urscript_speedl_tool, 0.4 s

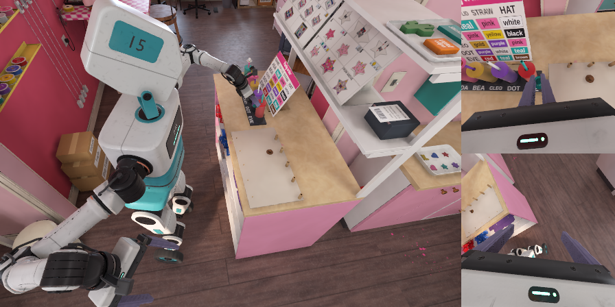R -158 687 121, 44 89 15, -41 34 -85, 128. L 181 839 994, 55 82 17, 30 0 -95, 14. Base. Camera 1878, 3 80 60, 100 -4 0

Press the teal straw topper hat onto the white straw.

speedl(in_tool([0.000, 0.000, 0.000, 0.00, 0.00, 0.00]), a=5) # right
rq_move(0) # right
speedl(in_tool([0.116, -0.163, -0.076, 0.05, 0.00, -0.07]), a=5) # left
rq_move(233) # left
set_base([0.000, 0.000, 0.000])
